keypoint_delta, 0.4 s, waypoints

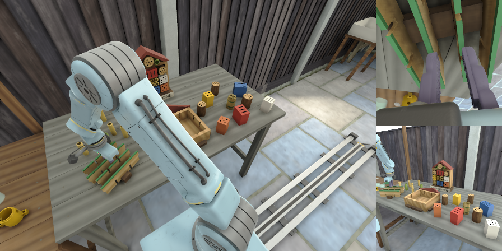R -328 611 390, 0 100 -1, 85 0 -52, 24. Base. Camera 717, 0 74 67, 100 0 0

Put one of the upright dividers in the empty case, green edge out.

R516526489502500503502500503
